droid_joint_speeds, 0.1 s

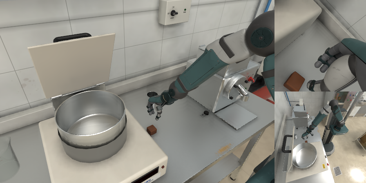R joints 87 33 113 -2 2, 104 -556 115, 2 2 -100, 2 -100 -2, 30, tips 15 24 124, 22 69 125, 4 69 125. Torso joints 653. Camera 525 -39 713, -43 -70 -57, -85 52 1

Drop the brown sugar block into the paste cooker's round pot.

[-0.03, 0.27, -0.05, -0.21, 0.08, 0.50, 0.001, -0.075, 0.000, 0.000, 0.075, 0.000, 0.000, 0.075, 0.000, 0.001]
